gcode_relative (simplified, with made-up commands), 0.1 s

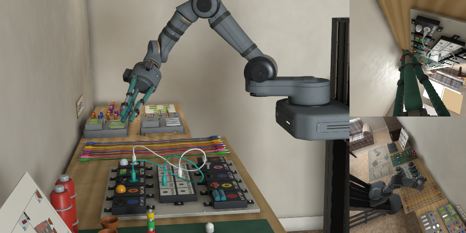R 665 51 177, 38 69 -62, -50 -41 -76, 23. Camera 596 1640 515, -5 -98 -21, -100 6 -3

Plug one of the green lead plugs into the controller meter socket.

G91 G1 X8.5 Y-11.0 Z-5.8 A0.7 B-1.5 C-3.7 S23.0
